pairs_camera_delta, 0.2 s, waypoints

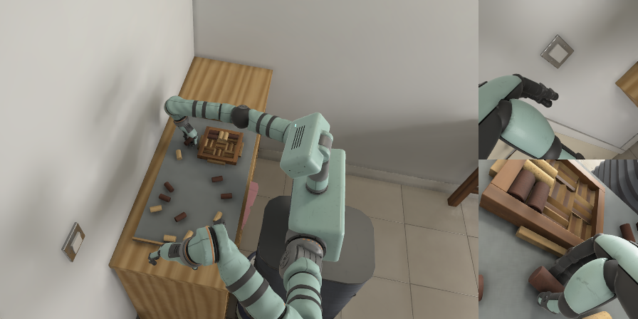R -228 -87 1727, -26 48 84, 81 58 -9, 18, tips 13 24 104, 18 54 106, 3 55 105. L -158 254 941, -7 60 79, 98 18 -6, 81, tips 13 10 103, 18 -89 104, 3 -90 105. Base. Camera 1367, 7 -60 -80

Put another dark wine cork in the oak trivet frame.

R: position x=+6 y=-12 z=-17 rotation rx=-0.1 ry=+1.0 rz=+1.1 grip=-15 thumb thumb_x=+1 thumb_y=+9 thumb_z=-2 index index_x=-1 index_y=-6 index_z=-2 middle middle_x=+0 middle_y=-4 middle_z=-1 | L: position x=+0 y=+0 z=+0 rotation rx=+0.1 ry=+0.0 rz=+0.0 | base forward=+0 left=+0 turn_left=+0.0
